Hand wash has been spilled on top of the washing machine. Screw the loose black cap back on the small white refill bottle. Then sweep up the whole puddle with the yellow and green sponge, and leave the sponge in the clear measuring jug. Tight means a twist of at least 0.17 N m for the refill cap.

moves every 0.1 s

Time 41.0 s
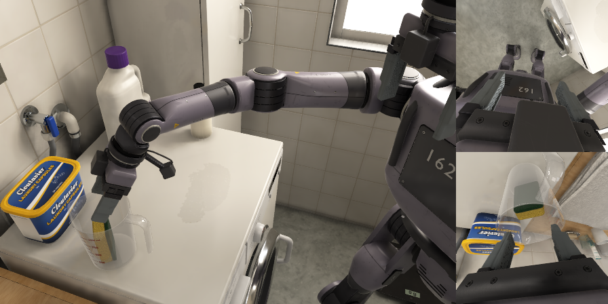C542 R433644378450585486526500404066e517608428 L562578360499600500457500590094e613544313

R523463509
R528471510
R527479510
R524483508
R518488506
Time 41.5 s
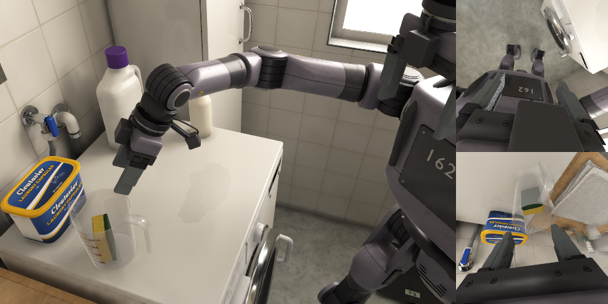C542 R446631382450585486526500404066e519603442 L562578360499600500457500590094e613544313

R514491504
R507496502
hold
R500500500
hold
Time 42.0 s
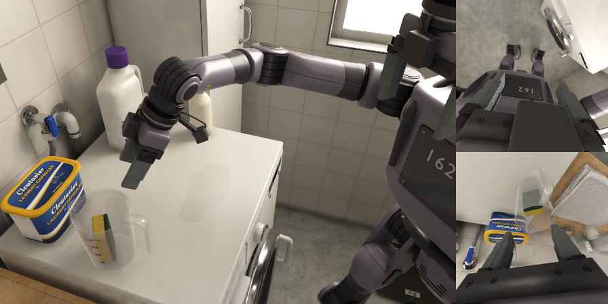C542 R449629383450586486526500404066e519602445 L562578360499600500457500590094e613544313

hold
hold
hold
hold
hold
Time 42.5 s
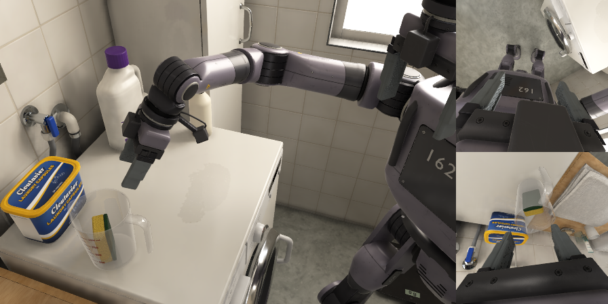C542 R449629383450586486526500404066e519602445 L562578360499600500457500590094e613544313

hold
hold
hold
hold
hold
